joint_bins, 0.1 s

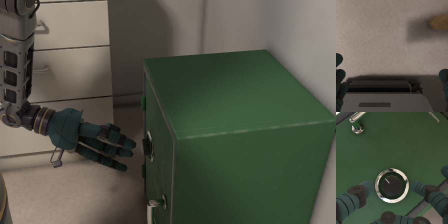R joints 62 111 8 41 87 -89 -153, 86 -682 311, -88 -40 -27, 45 -46 -77, 80, tips 0 -54 232, 37 117 235, 0 54 235, -37 -34 156. L joints -30 94 -19 89 12 8 107, 546 -76 376, 0 0 -100, 0 -100 0, 202, tips 0 120 232, 37 -117 234, 0 -117 234, -37 -117 234. Torso joints 5. Camera -555 145 1100, 43 -73 -53, -85 -53 3

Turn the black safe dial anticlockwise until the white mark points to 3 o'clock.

122 130 131 127 130 124 130 102 128 128 128 128 128 128 128 128 128 128 128 128 128 128 128 128 128 128 128 255 128 128 128 128 128 128 128 128 128 128 128 128 128
